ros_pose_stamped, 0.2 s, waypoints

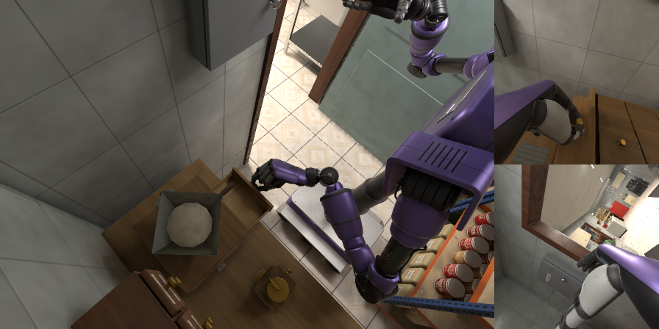R 561 -30 1617, -2 99 16, 100 1 5, 168, tips 26 -19 216, 37 182 218, 7 183 219, -22 184 213, -49 181 180. L 464 526 960, 22 73 -65, -89 -13 -44, 2, tips 25 -65 216, 28 -107 219, 12 -79 110, -17 -75 98, -39 -73 89. Camera 275 942 2174, 23 -34 -91, -69 -72 9
right_pose: {position: {x: 0.5608, y: -0.0295, z: 1.6166}, orientation: {x: -0.443, y: -0.475, z: -0.545, w: 0.531}}
right_gripper: {position: 0.1680}
right_thumb: {thumb_x: 0.0262, thumb_y: -0.0185, thumb_z: 0.2162}
right_index: {index_x: 0.0368, index_y: 0.1823, index_z: 0.2183}
right_middle: {middle_x: 0.0070, middle_y: 0.1831, middle_z: 0.2193}
right_ring: {ring_x: -0.0219, ring_y: 0.1838, ring_z: 0.2128}
right_little: {little_x: -0.0491, little_y: 0.1807, little_z: 0.1800}
left_pose: {position: {x: 0.4640, y: 0.5258, z: 0.9600}, orientation: {x: -0.738, y: 0.530, z: 0.135, w: 0.396}}
left_gripper: {position: 0.0022}
left_thumb: {thumb_x: 0.0245, thumb_y: -0.0647, thumb_z: 0.2163}
left_index: {index_x: 0.0285, index_y: -0.1073, index_z: 0.2188}
left_middle: {middle_x: 0.0116, middle_y: -0.0789, middle_z: 0.1097}
left_ring: {ring_x: -0.0173, ring_y: -0.0749, ring_z: 0.0984}
left_little: {little_x: -0.0386, little_y: -0.0729, little_z: 0.0892}

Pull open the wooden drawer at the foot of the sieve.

right_pose: {position: {x: 0.5597, y: -0.0303, z: 1.6164}, orientation: {x: -0.443, y: -0.475, z: -0.545, w: 0.530}}
right_thumb: {thumb_x: 0.0261, thumb_y: -0.0185, thumb_z: 0.2162}
right_middle: {middle_x: 0.0069, middle_y: 0.1831, middle_z: 0.2193}
right_ring: {ring_x: -0.0220, ring_y: 0.1838, ring_z: 0.2128}
left_pose: {position: {x: 0.4614, y: 0.5075, z: 0.9622}, orientation: {x: -0.739, y: 0.530, z: 0.132, w: 0.394}}
left_gripper: {position: 0.0000}
left_thumb: {thumb_x: 0.0295, thumb_y: -0.0950, thumb_z: 0.2049}
left_index: {index_x: 0.0326, index_y: -0.0759, index_z: 0.2070}
left_middle: {middle_x: 0.0116, middle_y: -0.0791, middle_z: 0.1098}
left_ring: {ring_x: -0.0176, ring_y: -0.0754, ring_z: 0.0981}
left_little: {little_x: -0.0375, little_y: -0.0722, little_z: 0.0898}
